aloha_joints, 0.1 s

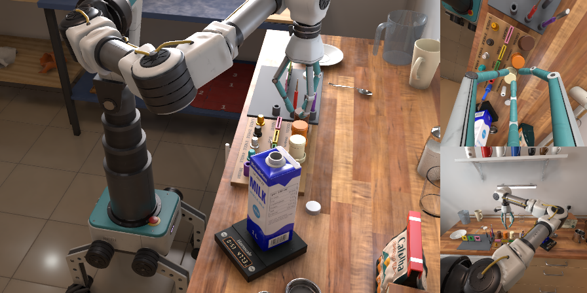R joints 108 47 -86 111 103 -99 71, 557 -190 1049, 2 1 -100, 100 -9 2, 26, tips 0 -19 199, 17 10 199, -17 10 199. Torso joints 313. Base. Camera 581 -1231 1770, -16 76 -63, 98 21 0
[1.885, 0.826, -1.503, 1.944, 1.803, -1.730, 1.235, 0.15, 0.000, -0.019, 0.199, 0.017, 0.010, 0.199, -0.017, 0.010, 0.199, 0.313, 0.000, 0.000, 0.000]

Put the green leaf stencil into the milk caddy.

[1.925, 0.696, -1.499, 1.932, 1.860, -1.725, 1.342, 0.09, 0.000, -0.018, 0.199, 0.015, 0.009, 0.199, -0.015, 0.009, 0.199, 0.313, 0.000, 0.000, 0.000]
